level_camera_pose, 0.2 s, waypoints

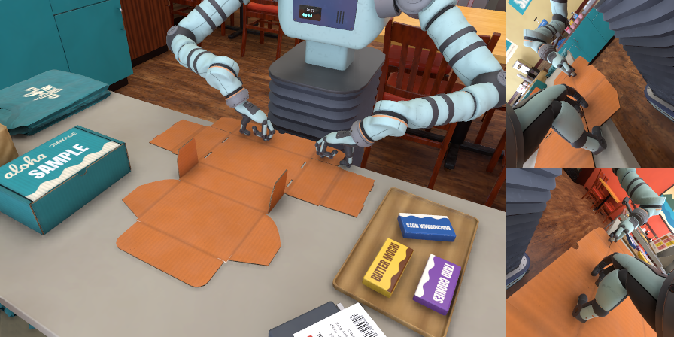R 18 573 901, 0 100 0, 88 0 -48, 25, tips 13 13 90, 13 65 91, 5 36 62. L 210 574 795, -9 99 5, 88 10 -47, 26, tips 13 -13 90, 13 -65 91, 5 -37 62. Base. Camera 1373, 1 60 80, 100 -1 0
R505643475500600500588500452025t500500500i500500500m500500500 L553643449491599505588510453026t500500500i500500500m500500500 B500500500

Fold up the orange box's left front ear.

R504645475500600500588500452025t500500501i500500502 L552644449491599505588511453026i500499500
